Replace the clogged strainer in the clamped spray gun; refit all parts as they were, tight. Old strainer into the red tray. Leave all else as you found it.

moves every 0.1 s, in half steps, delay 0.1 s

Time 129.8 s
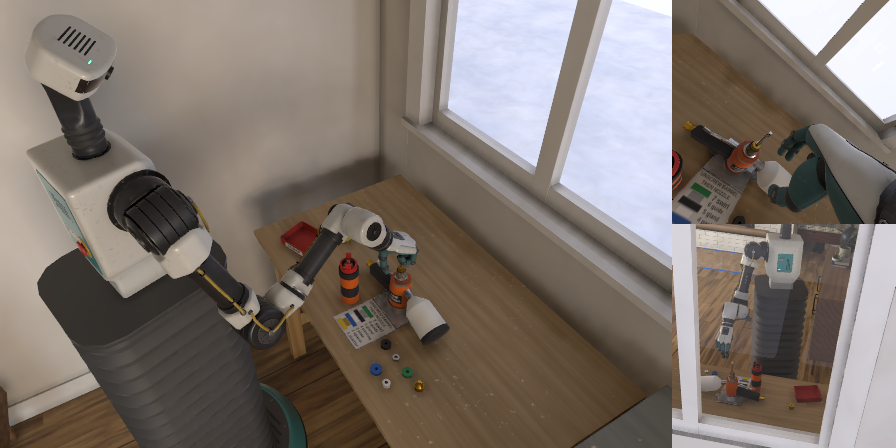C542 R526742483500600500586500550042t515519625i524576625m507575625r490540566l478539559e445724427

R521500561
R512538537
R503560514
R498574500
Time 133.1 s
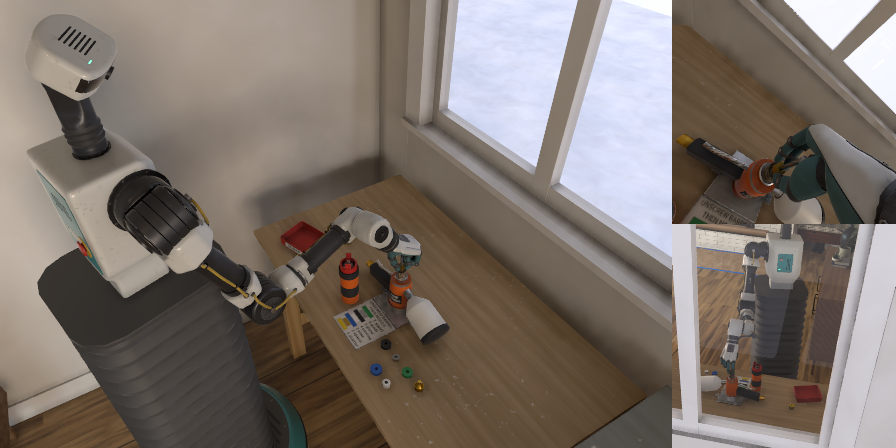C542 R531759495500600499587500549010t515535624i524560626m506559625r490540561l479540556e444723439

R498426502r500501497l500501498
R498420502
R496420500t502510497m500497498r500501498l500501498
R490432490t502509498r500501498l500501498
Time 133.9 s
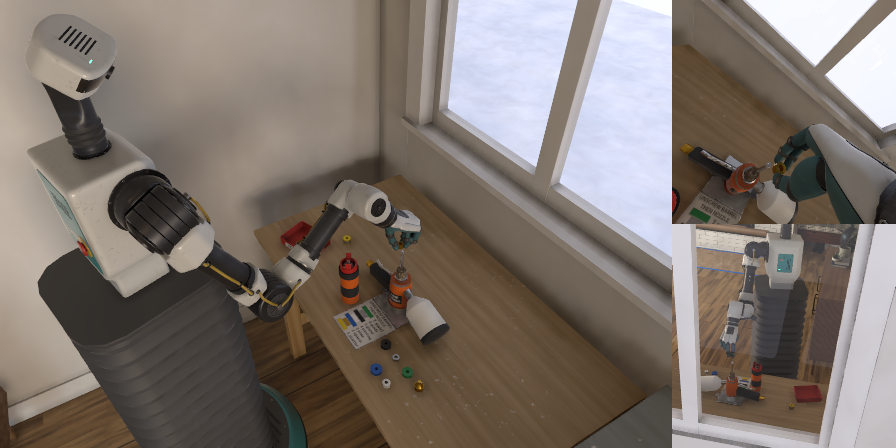C542 R528737491500600499587500549010t515535624i524560626m506559624r490542556l478542551e447722438

R453566428
R455576432
R457580436
R459582440
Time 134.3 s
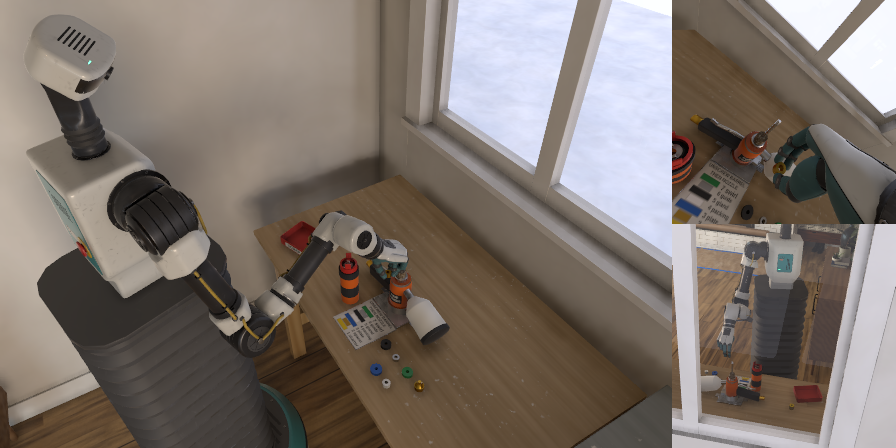C542 R519750476500600499587500549010t514535624i524560626m506559625r490543556l478542551e438727419

R461586440
R462588442
R464590446
R468594449
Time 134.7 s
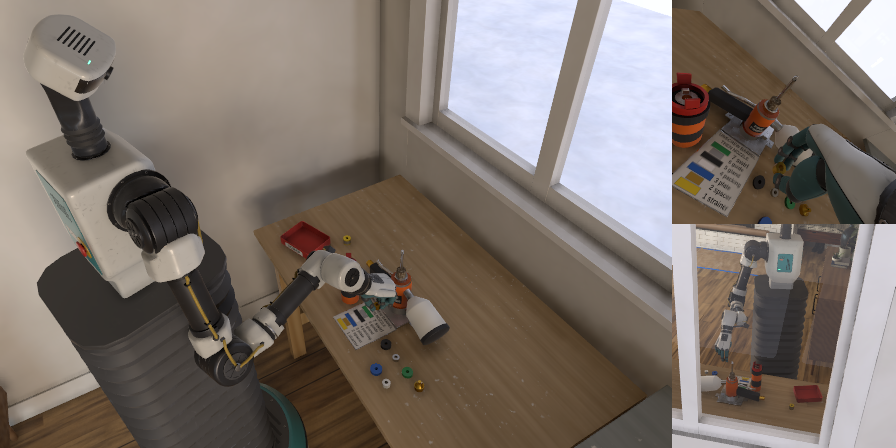C542 R511767464500600500587500549010t514535624i524560626m506559625r490543556l478542551e428727403

R470596455
R476596463
R479594473
R489584483
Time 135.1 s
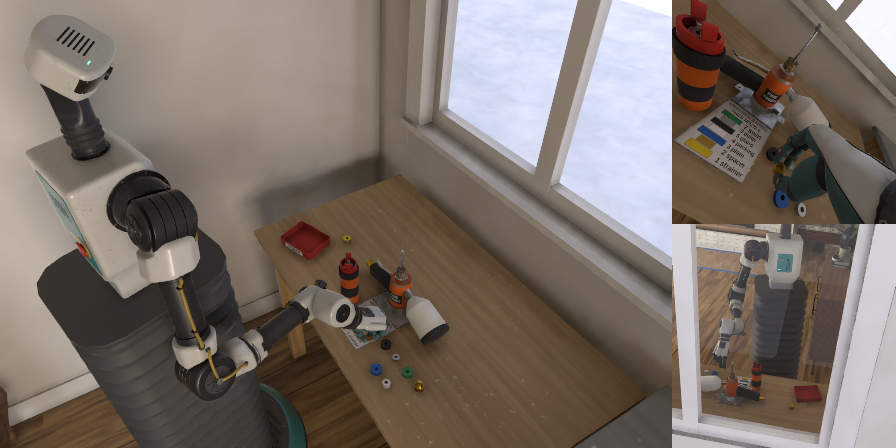C542 R505786454500600500587500549010t514535624i524560626m506559625r490543556l478542551e420726396

R496562496t502509497i498492497
R500536502
R500514502
R500500502
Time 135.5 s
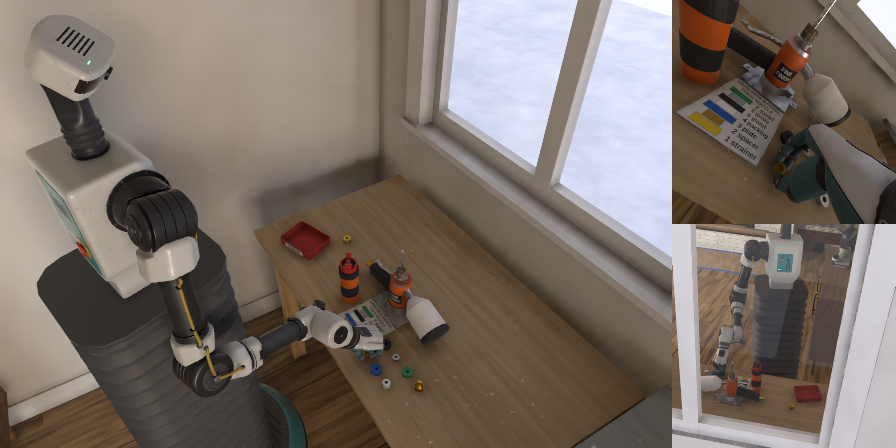C542 R504800452500600500587501549010t514535624i524560625m506559624r490543556l478542551e419727399

Ri499494498m500498500
hold
hold
hold
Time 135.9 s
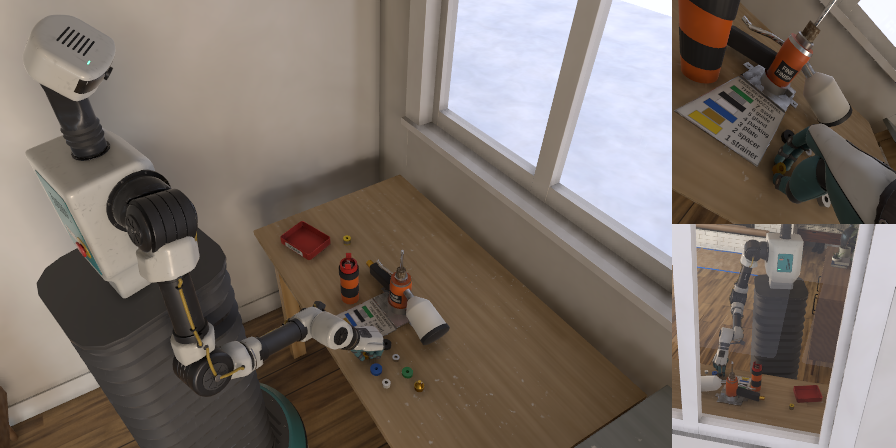C542 R504800452500600500587500549010t514535624i524560625m506559625r490543556l478542551e419727399

hold
R502500504
hold
hold
Rt502511497i499493498m500497499
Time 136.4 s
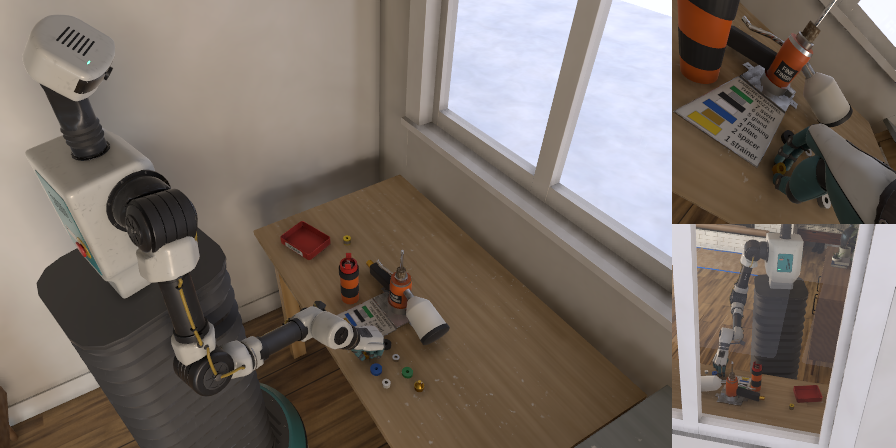C542 R504800452500600500587500549010t514534624i524560625m506559625r490543556l478542551e419727399

Rt503512496i499492497m500497498
Rt503513496m500496498
R498500502500498500500t501507498i499496499m500498499
R498500502500496500500t499500500i499500500m500500501
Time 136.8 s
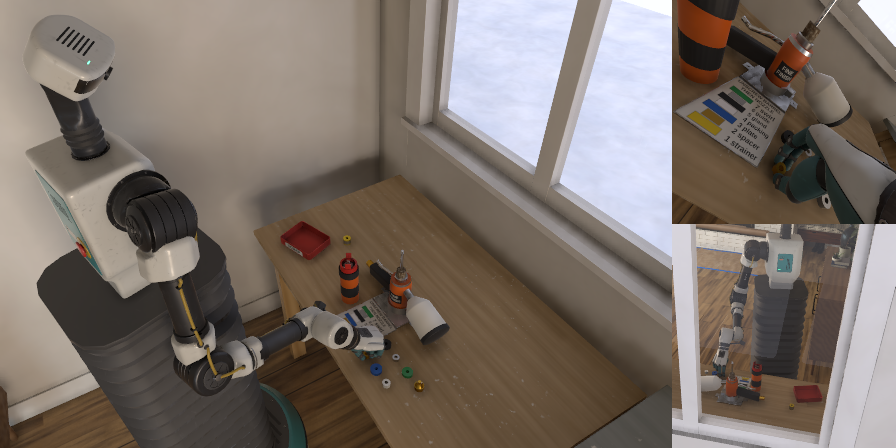C542 R504800452500600500587500549009t514535624i524560625m506559625r490543556l478542551e419727399

R498500502500494500500t500498500i500502500m500503500
R500500500500494500500t500496500i500504500m500505500
R500490500500494500500t501489500i500511500m500511500r500499502l500499501
R500474500t501485500i500514500m500512500r501496503l500500503
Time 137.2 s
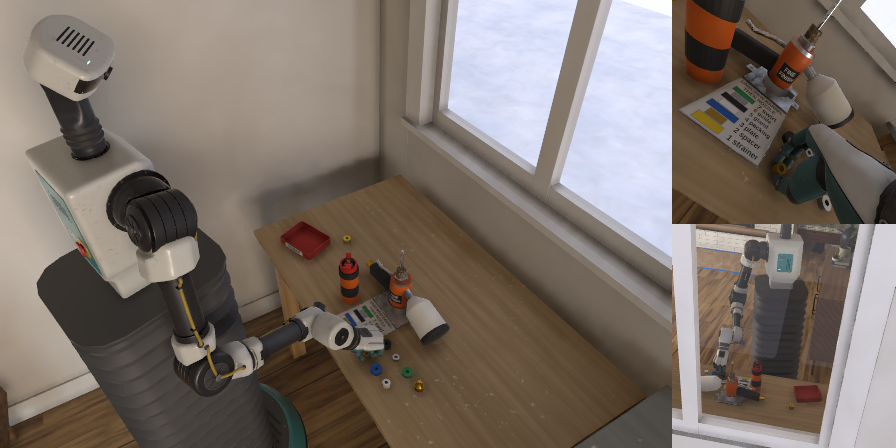C542 R504800453500600500585500552014t514533624i524562625m506562625r490543556l478542551e420727399

R502444504t501490500i500509500m500508500r500499505l500499503
R502414508t500496500i500503500r500499503l501498506
R505388514500502500500t500500501i500499500r500501505
R511382523t500501500l500500503
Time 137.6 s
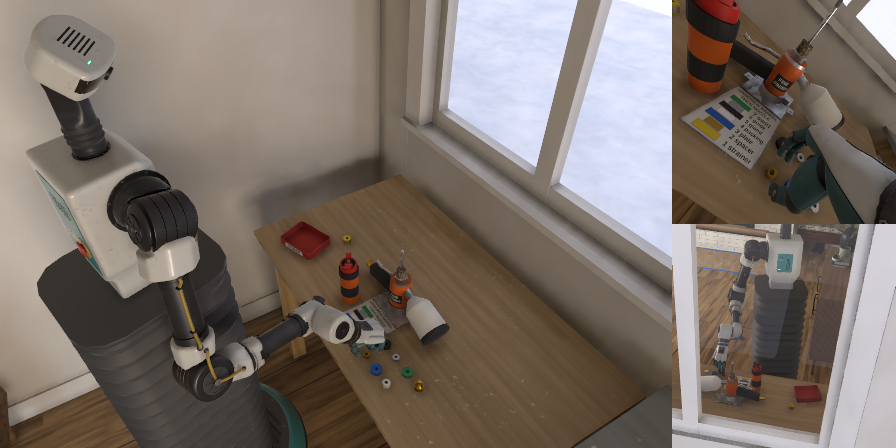C542 R505791453500600500584500554038t515520624i524574625m506573625r490541560l478540555e420726395

R517382531t500501500r500501503l500500502
R522386539498502500500r500500502
R528388549
R534394558500502500500r500499501
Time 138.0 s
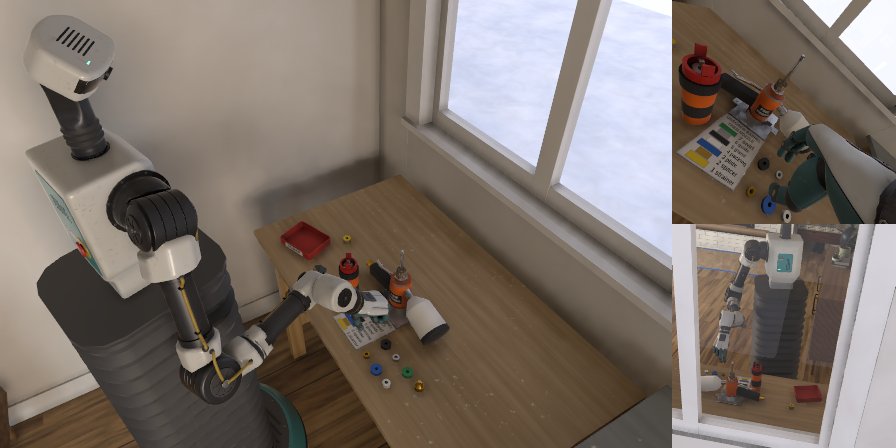C542 R508768458500600500585500552037t515521624i524573625m506573625r490541565l478539559e426725394

R537400564r500499501l501500500
R541406570500502500500
R545414576
R550422584
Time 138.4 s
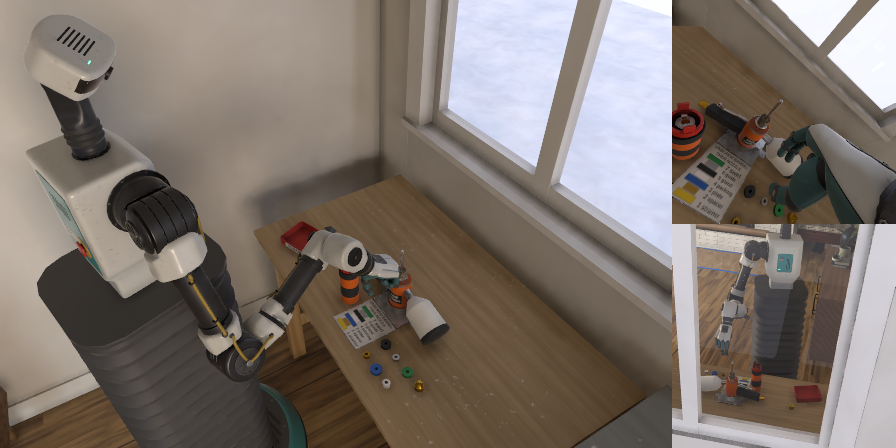C542 R515748470501600500586500551037t515521624i524573625m506573625r490540566l479539559e436727409

R554438588500502500500
R556458593
R548492582
R533528560
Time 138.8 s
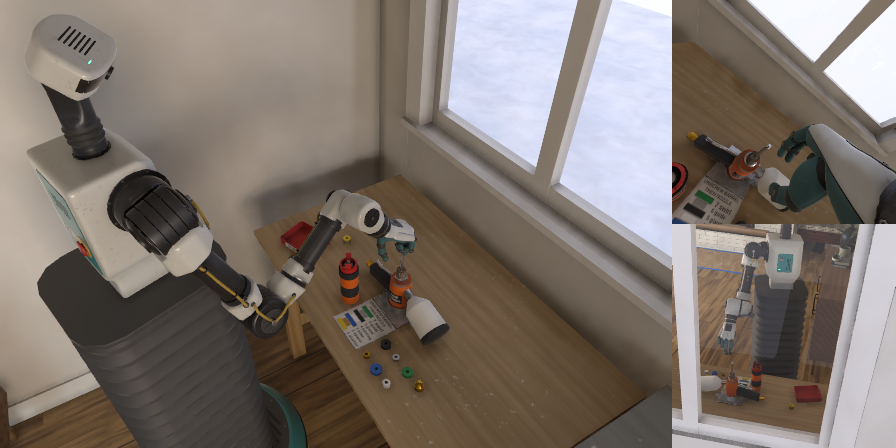C542 R526736487500600500586500550037t515521624i524573625m506573625r490540566l479539559e447723434

R517560531
R504574510500502498500
R498580500
R496580500
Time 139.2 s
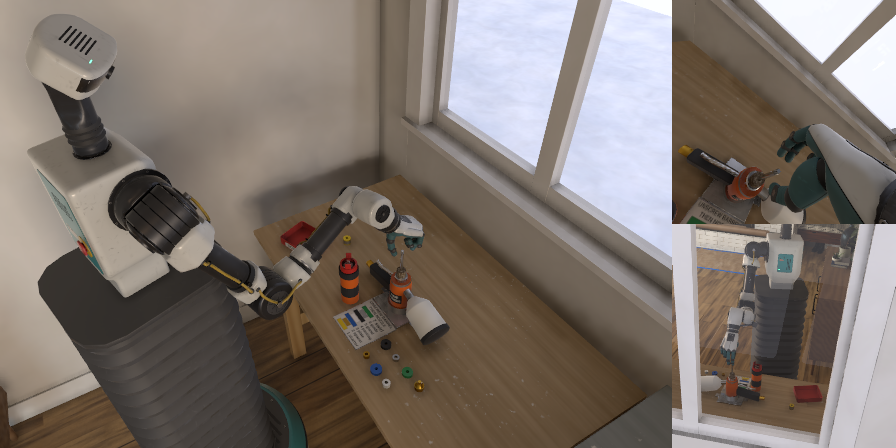C542 R531745495500600500587500550037t515521624i524573625m506573625r490540566l479539559e447721441

R498576500
R498566500
R496548500
R496522500
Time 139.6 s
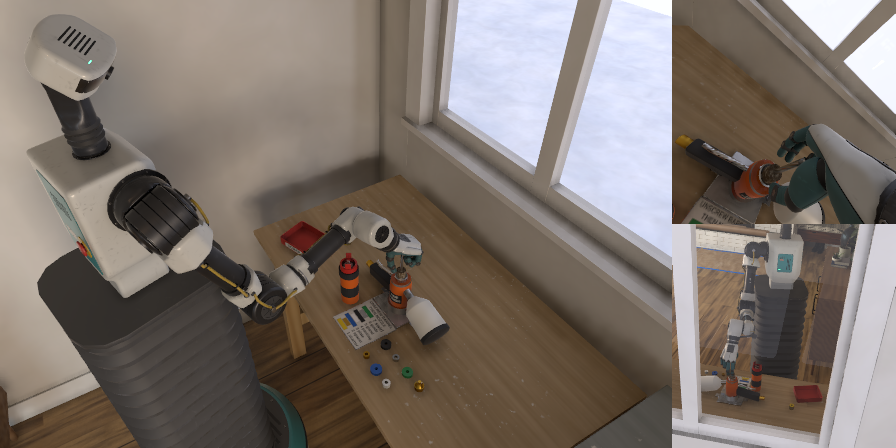C542 R531761495500600499587500550037t515521624i524573625m506573625r490540566l479539559e444723439

R498504500
hold
hold
hold
hold
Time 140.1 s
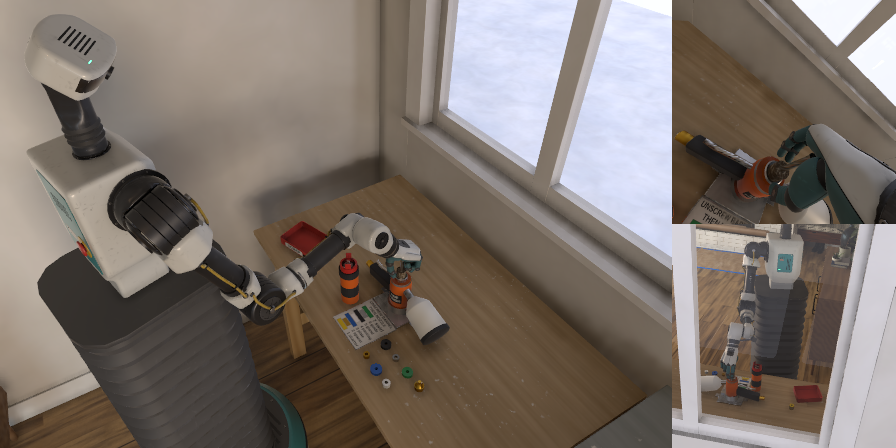C542 R531765495500600500587500550037t515521624i524573625m506573625r490540566l479539559e443723439

hold
R496496498
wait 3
Rt500506500i500494500m500495500
Rt500501500i500498500m500499500
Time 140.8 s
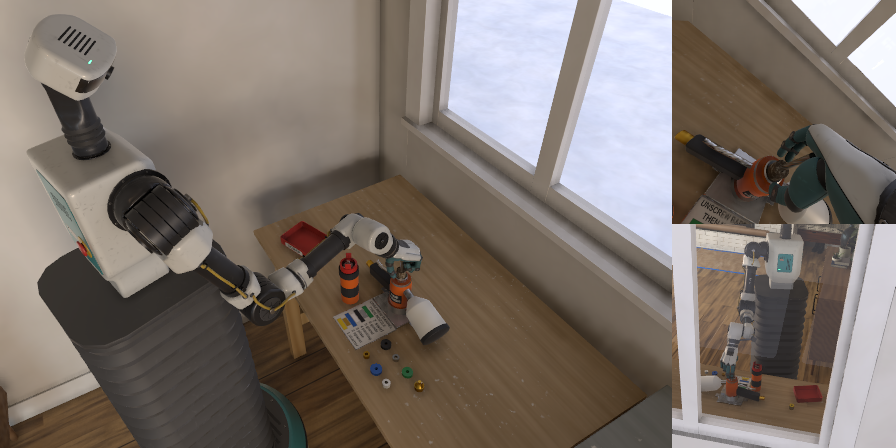C542 R531765495500600500587500550037t515521624i524573625m506573625r490540566l479539559e443723439

Rt501506499i500497499m500497499r500500499l500500499
Rt500504500i500495500m500495500r500500501l500499500
Ri500496500m500494500r500500501
Rt500502501i500497501l500500501
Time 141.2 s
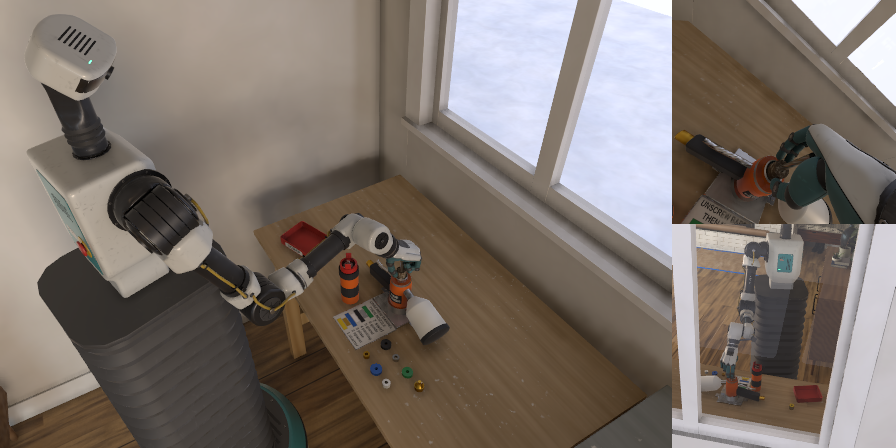C542 R531765495500600500587500550025t515527624i524567625m506567625r490540566l479539559e443723439

Rt500503500i500496500m500496500
Rt500504500i500496500m500496500
Rt500504499i500498499m500499500r500500499
Rt501510498i499496499m500498499r500500497l500500498
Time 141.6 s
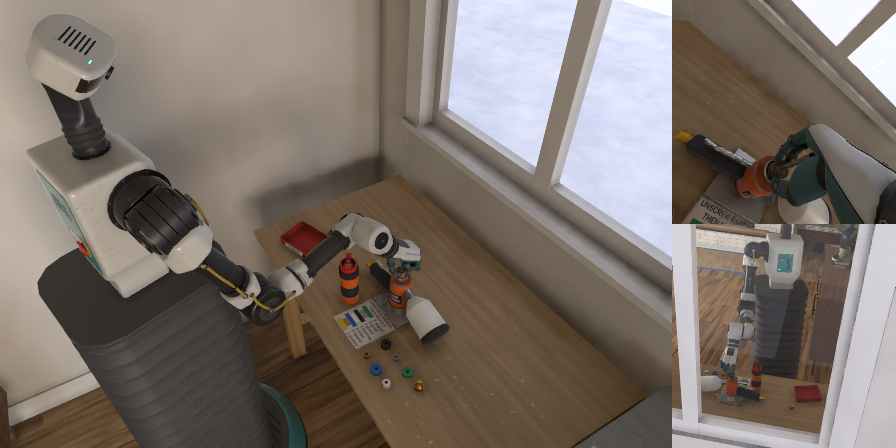C542 R531765495500600500587500550020t515528625i524564626m506563625r490540567l479539560e443723439

Rt501515496i499494498m500496498l501500497
Ri499493498m500495498r500500497
Rt501514496i499491498m500493498r500500497l501501497
R498492500r500500497
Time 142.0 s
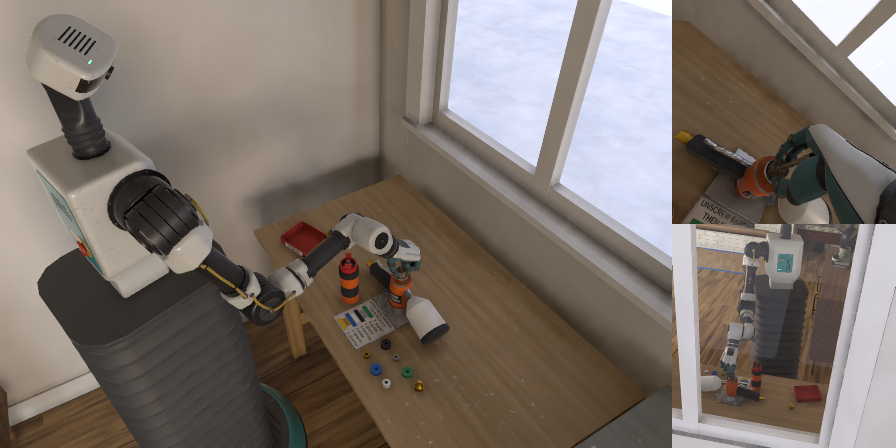C542 R531765495500600500587500550018t515531624i524564625m506563625r490540563l479539557e443723439

R496484500r500500497l500500498
R498464500r500500497l500500498
R498444502
R498420502r500501497l500501498
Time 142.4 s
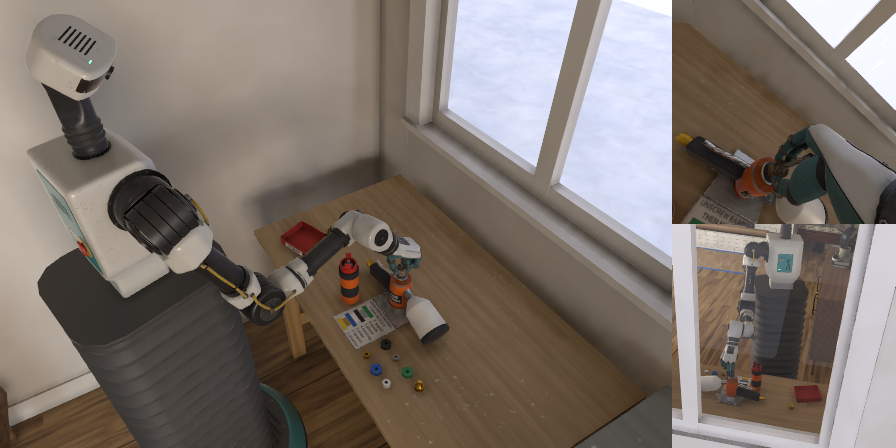C542 R531761495500600500587500550017t515530624i524563626m507562625r490540559l479540554e443723439

R496406502
R498400500
R494400502500496502500r499501499l500501499
R481396511500476502500
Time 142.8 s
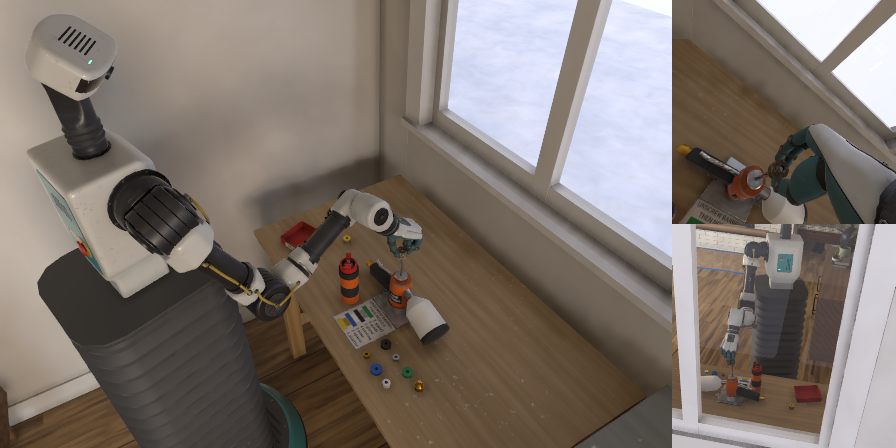C542 R531743495501600500587500550017t515530624i524563626m507562625r490541557l479541552e446721441

R465396523500454500500
R442408538500440500500m499494497r500501499l500500499
R424428551500438500500
R407454562500438502500
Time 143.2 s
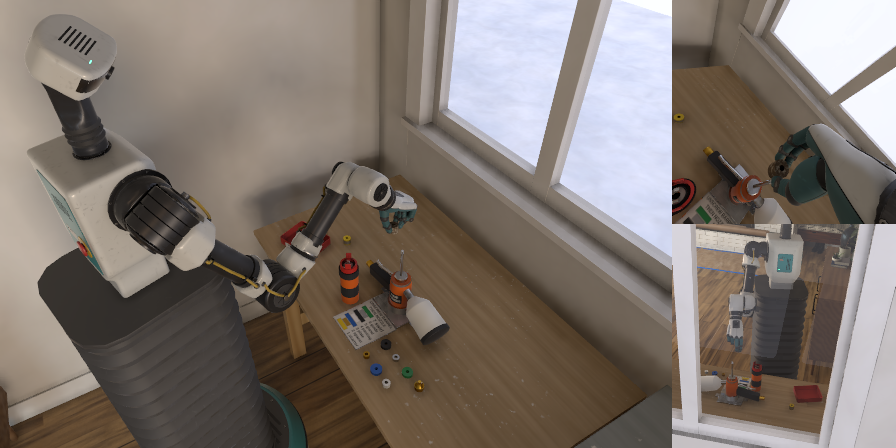C542 R523725500500600500568500574017t515530624i524563626m506562625r490542556l478542551e451718444

R401478566500438502500
R403510564500438502500
R413534556500440500500
R438552539500450500500
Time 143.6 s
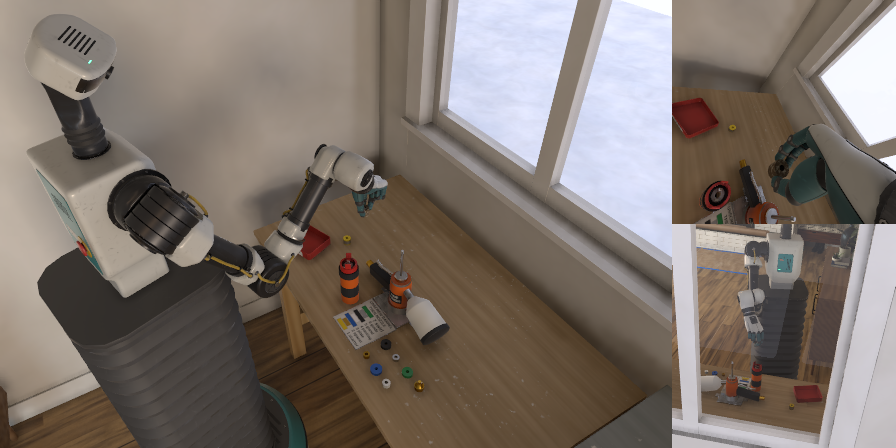C542 R504722513500600500531500595017t515530624i524563626m506562625r490542556l478541551e445717454

R465554521500462500500
R488536507500478502500
R496516502
R498502500502498500500t503514496r500501500
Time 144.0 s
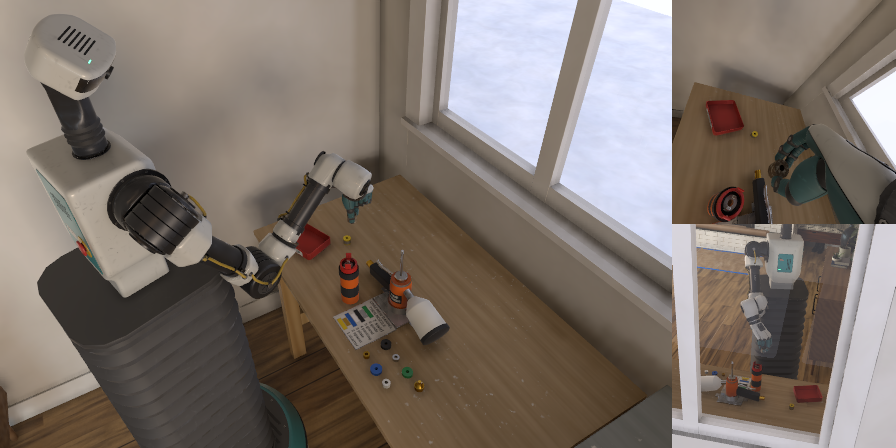C542 R498732517500600499508501600017t515530624i524563626m506562625r490542556l478541551e440719455

hold
hold
hold
hold
B501500504
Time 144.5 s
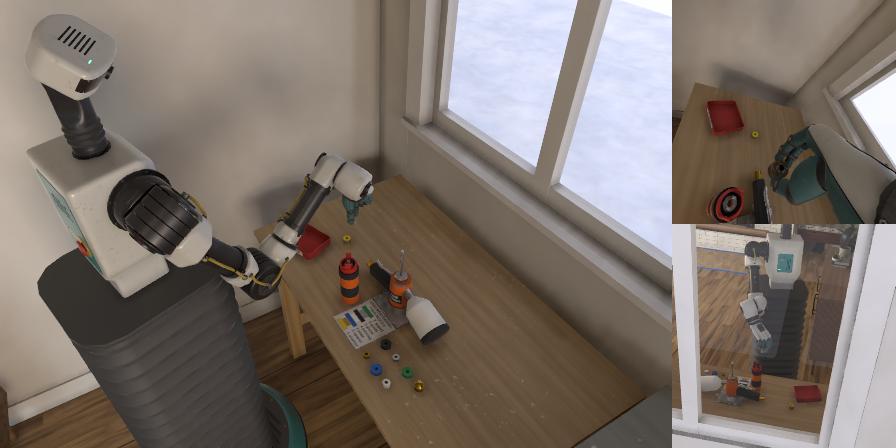C542 R498732517500600500508500600017t516530624i524563626m506562624r490543556l478541551e440719454

B503502517
B506504534
B509505549
Rt500514496i498491497m500496499 B511506560
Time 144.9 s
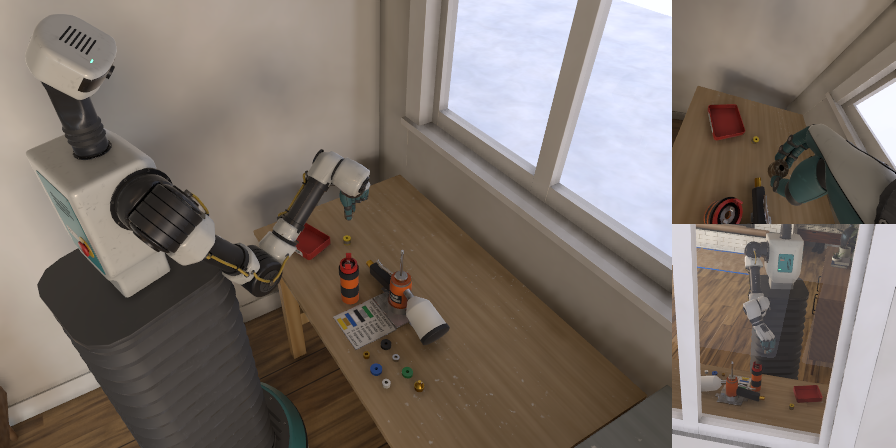C542 R495732523500600500503500600017t516530624i524563626m506562624r490543556l478541551e441719459

R499498504 B512508566
B512508566
B511507560
B508505548
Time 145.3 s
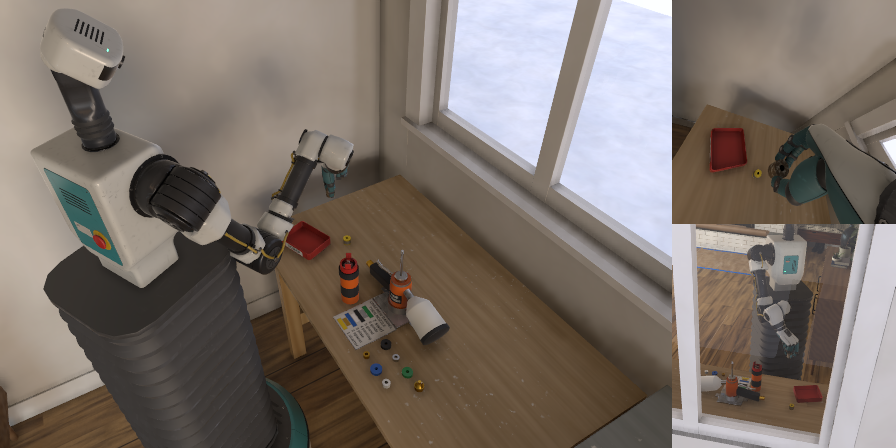C542 R481732550500600500484500599017t515530624i524563626m506562625r490543556l478541551e439719476

B505503532
B502501514
hold
hold
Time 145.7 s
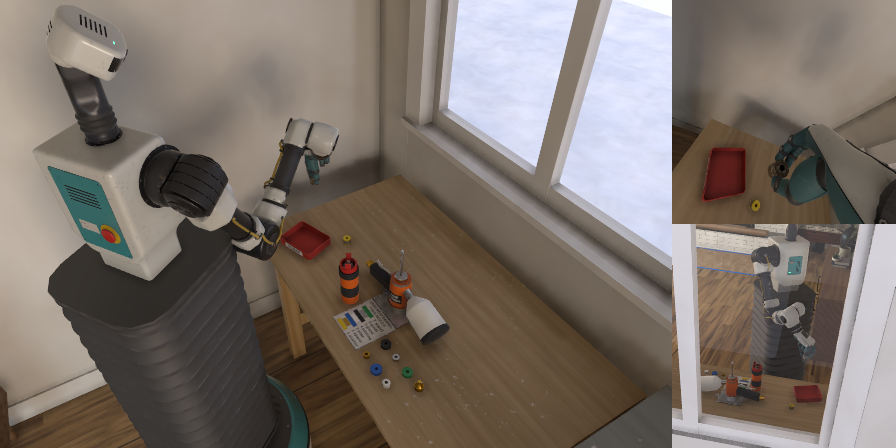C542 R471732563500600500474500597017t515530624i524563626m506562625r490543556l478541551e438719484

hold
hold
R490516504500496500500
R481538505500492500500
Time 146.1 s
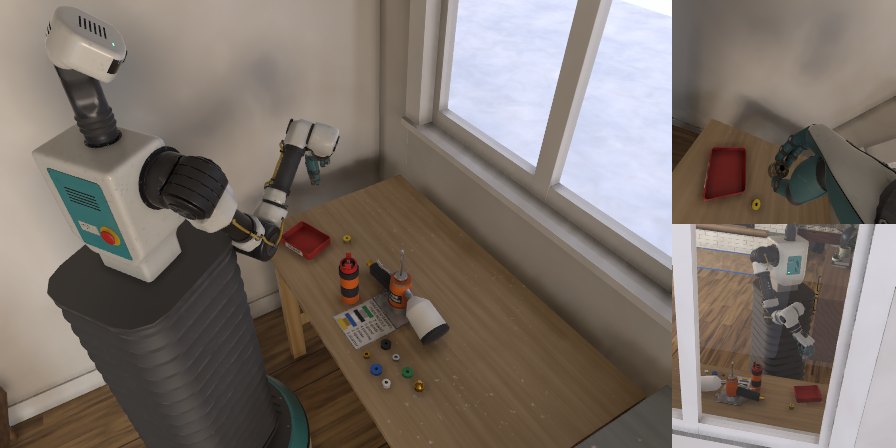C542 R471732562500600500474500597017t515530624i524563626m506562625r490543556l478541551e438719484

R472570506500486500500
R469592507501482498500
R469608507500480500500
R471612508500480500500
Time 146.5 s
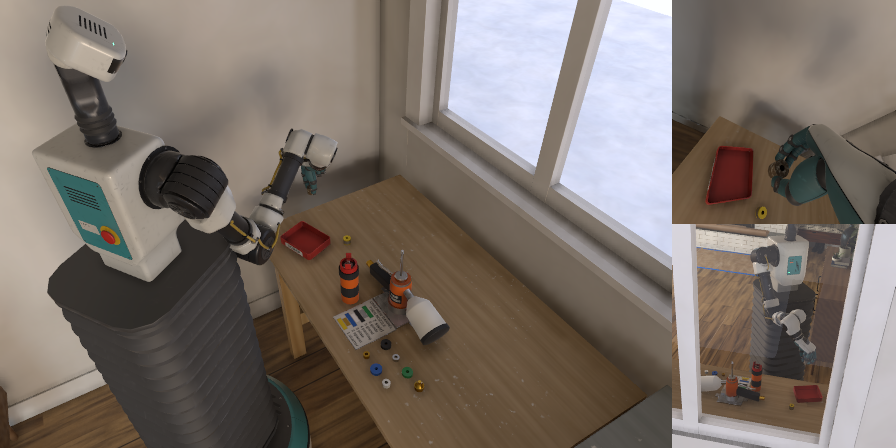C542 R467745564500600500466500594017t515530624i524563626m506562625r490543556l478541551e434721482

R471612508500482500500
R471610508501480498500
R474610507501480498500t502514496m500494498
R478606506503482499500
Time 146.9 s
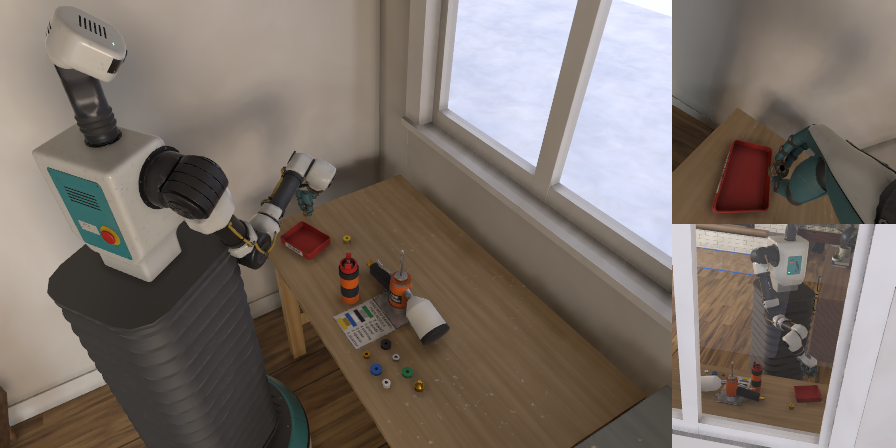C542 R462768565500600499453501589017t515530624i524563626m506562625r490543556l478541551e432722480

R483590504502486501500
R488570502500490500500
R496536500
R496514500
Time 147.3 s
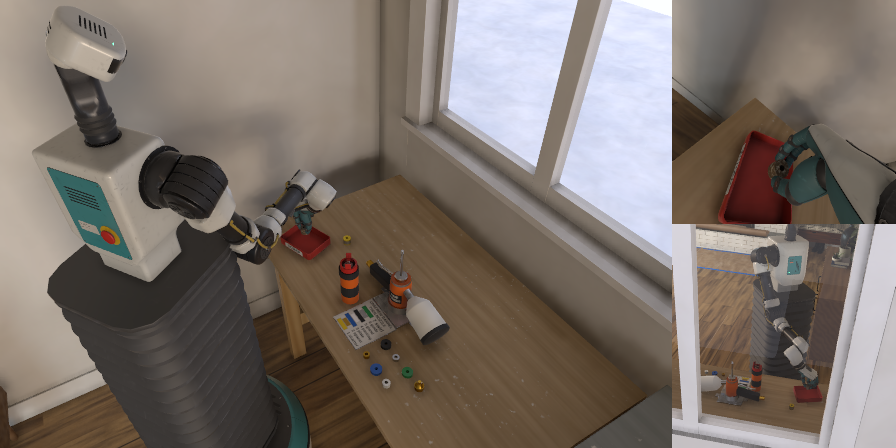C542 R458787566500600499444500583017t515530624i524563626m506562625r490543556l478541551e434720483

R498500499
hold
hold
R500512500
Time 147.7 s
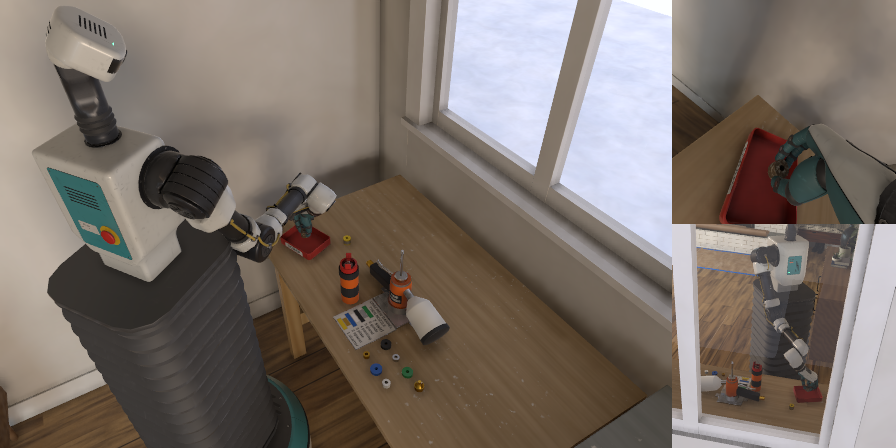C542 R458789566500600499444500583017t515530624i524563626m506562625r490543556l478541551e434719484

R501530498503500499500
R501540498
R500536500
R497524501500500500500
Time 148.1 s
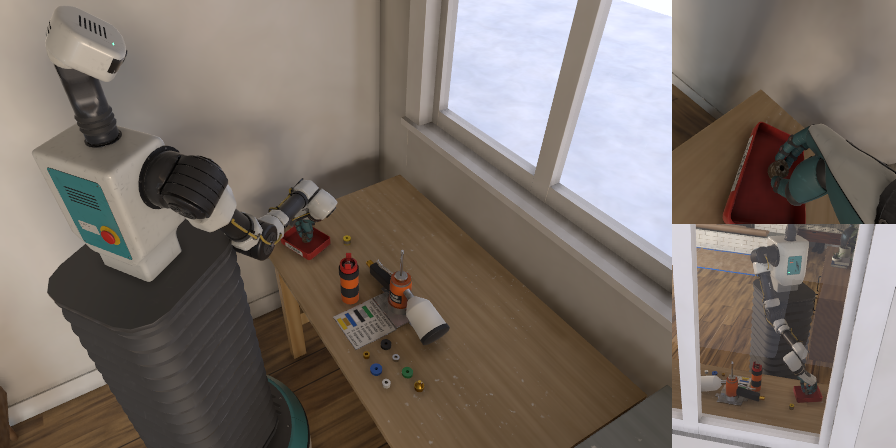C542 R459795566500600500444500583017t515530624i524563626m506562625r490543556l478541551e436719485

R496510499
hold
hold
R498498499
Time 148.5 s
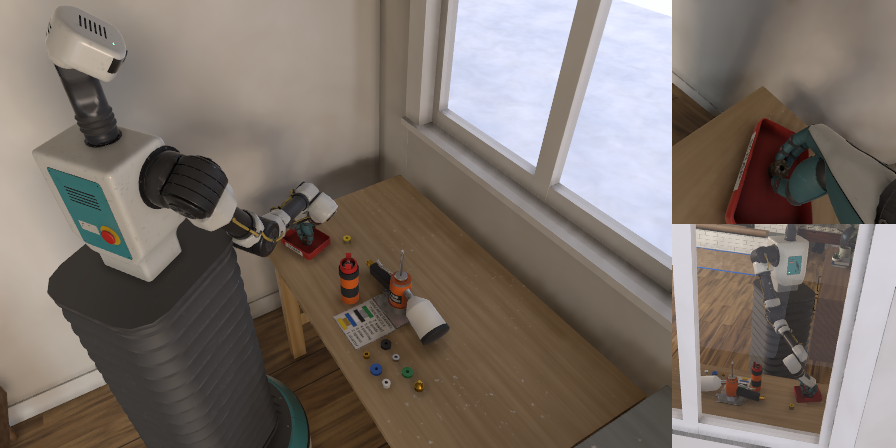C542 R459798566500600500444500583017t515530624i524563626m506562625r490543556l478541551e437718486

hold
Rt500507498i499496499m500497499
R498498499500496500500t500501500i500500501m500500501
R498498499500494500500t500498500i500502500m500502500
R498498499500494500500t500496500i500504500m500504500
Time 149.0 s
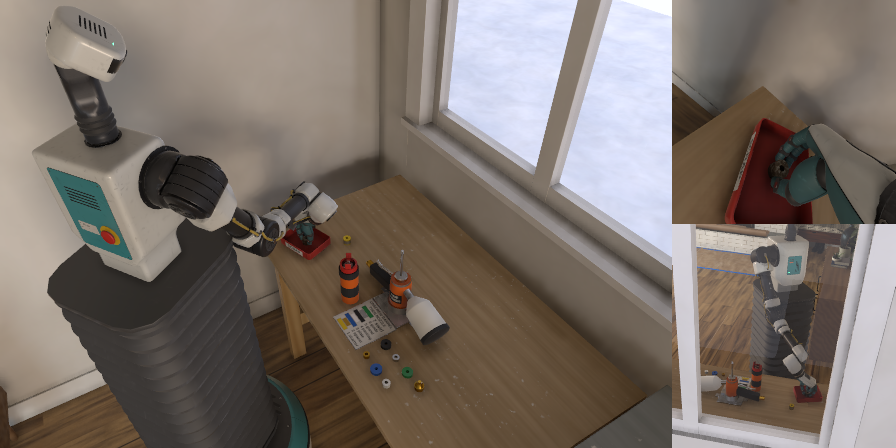C542 R459798566500600500443500582019t515529625i523564626m506562625r490543556l478541551e437717487

R499482497500494500500t500491499i500510499m500511499r500499502l500499501
R498456499t500492500m500510500r500500504l501497503
R509430499500510500500t500495500i500505500r500499503l501498505
R524414499498532499500m500502500r500497504
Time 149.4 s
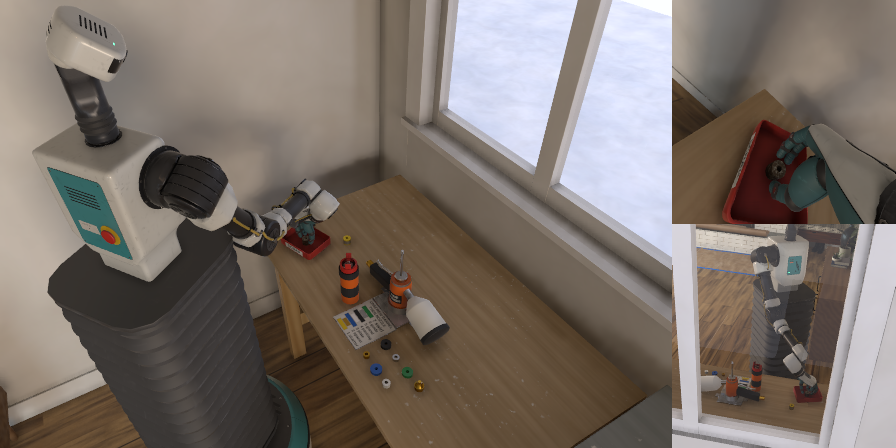C542 R459795566500600500440500580036t515522624i524573625m506572625r490542558l478540552e437718486

R552418499498548499500i500499500r500498504
R578438499500556500500r500498504l500500502
R600466499500558500500r500500502
R608492500500556500500r500500502l500500502
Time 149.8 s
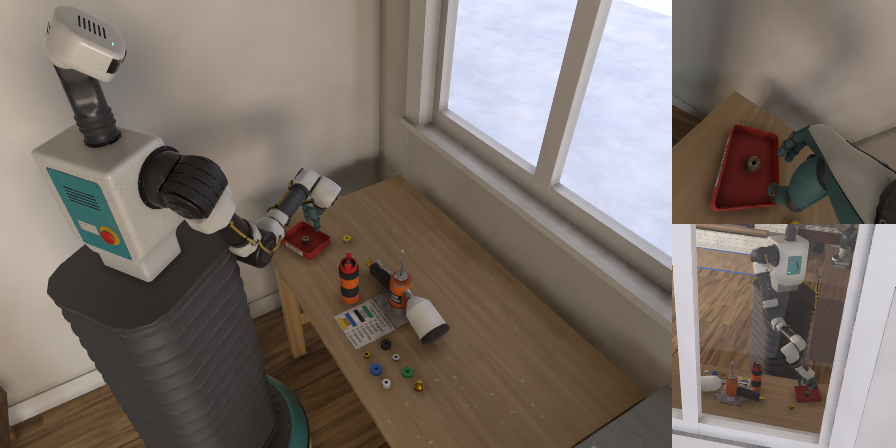C542 R468780566500600500465500594038t515520624i524573626m506574625r490540563l478539556e436721480

R601520502501556498500r500500502
R586548500501556498500r500500502l501500502
R558564500501548498500
R533564498501534498500
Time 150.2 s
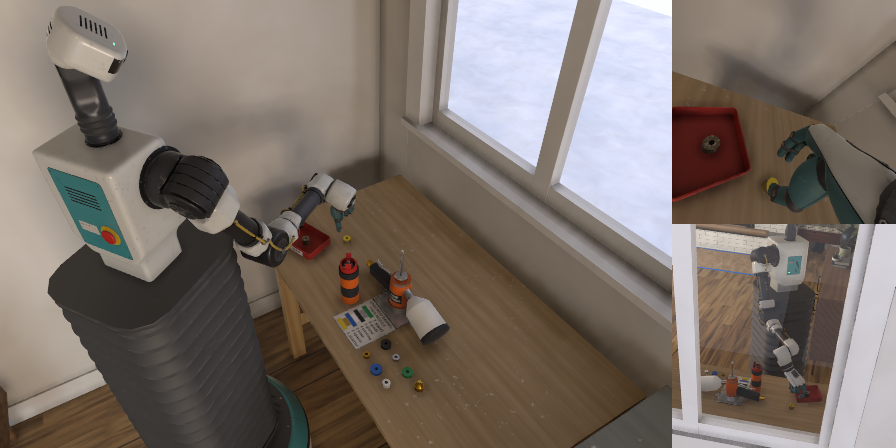C542 R488783566500600500503500600038t515520624i524573625m506574625r490540566l478539559e444720480

R509548499501518498500
R498524499
R496506500
hold
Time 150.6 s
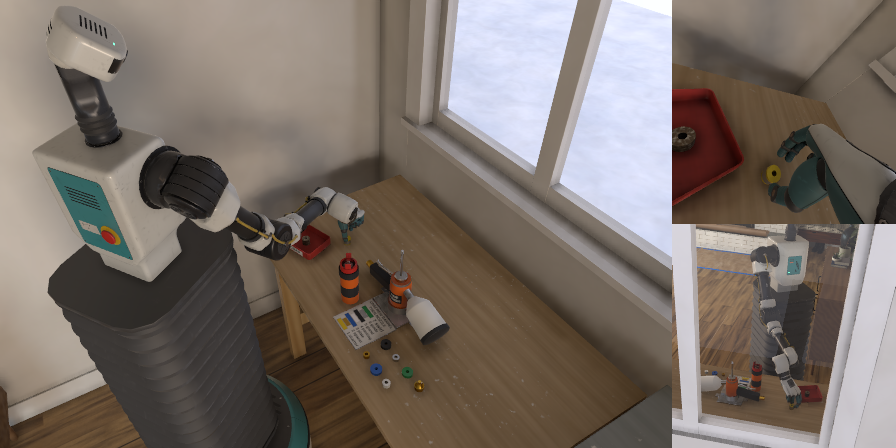C542 R493793566500600500519500598038t515520624i524573625m506574625r490540566l479539559e445718483

hold
hold
R497506497
R496516494
R495522496
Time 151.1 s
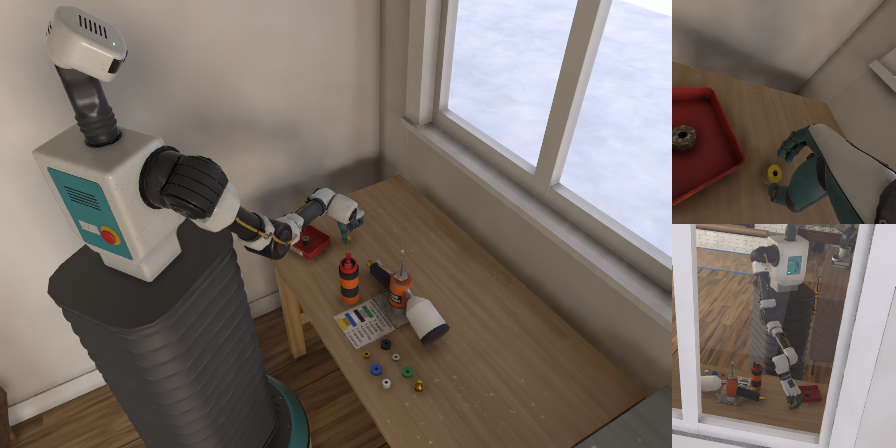C542 R493794566500600500519500598038t515520624i524573625m506574625r490540566l479539559e445717483

R496520499
R496512499
R498502499
hold
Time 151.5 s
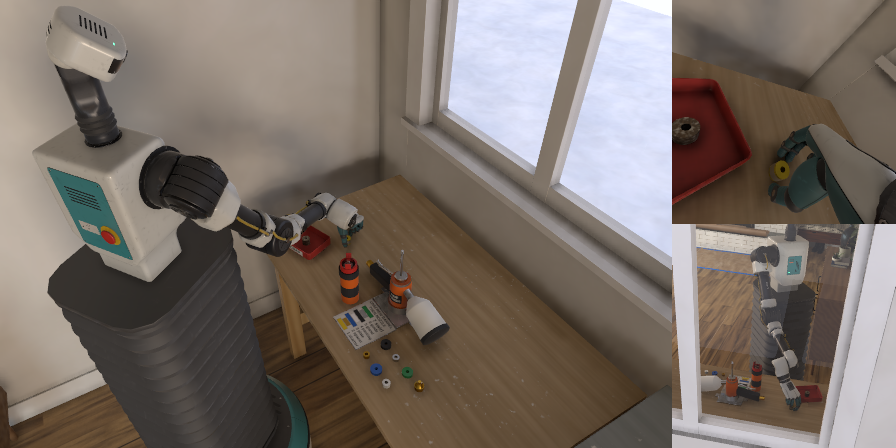C542 R493799566500600500519500598038t515520624i524573625m506574625r490540566l479539559e446716485

hold
hold
Rt500512500i500488500m500489500
hold
Rt500502500i500499500m500498500
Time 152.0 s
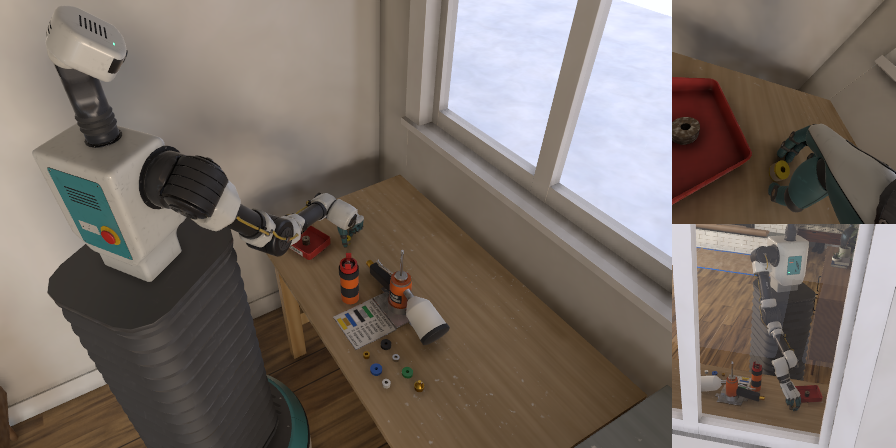C542 R493799566500600500519500598033t515523625i524570626m506571625r490540566l479539559e446716485

Rt500505499i500498499m500498499r500500499l500500499
Rt501511497i499494498m500495498r500500497l500500498
Rt501515496i499491498m500492498l501500497
Rt501511497i499494499m500494499r500500497
